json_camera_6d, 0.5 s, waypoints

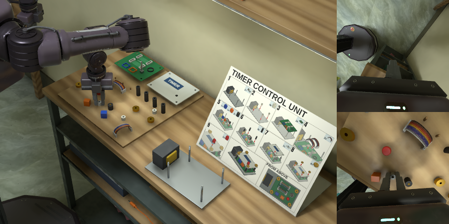R -254 -39 1973, 0 75 66, 100 0 1, 15. L -526 -300 2101, 1 75 66, 35 -62 70, 0. Base. Camera 1307, 0 -75 -66
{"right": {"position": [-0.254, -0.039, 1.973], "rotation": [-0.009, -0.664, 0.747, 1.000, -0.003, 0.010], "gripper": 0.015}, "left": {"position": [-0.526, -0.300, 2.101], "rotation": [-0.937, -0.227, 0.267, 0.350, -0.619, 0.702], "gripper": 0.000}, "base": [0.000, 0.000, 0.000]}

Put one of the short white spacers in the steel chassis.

{"right": {"position": [-0.225, -0.086, 1.897], "rotation": [-0.009, -0.666, 0.746, 1.000, -0.003, 0.010], "gripper": 0.000}, "left": {"position": [-0.526, -0.300, 2.101], "rotation": [-0.937, -0.227, 0.267, 0.350, -0.621, 0.701], "gripper": 0.000}, "base": [0.000, 0.000, 0.000]}
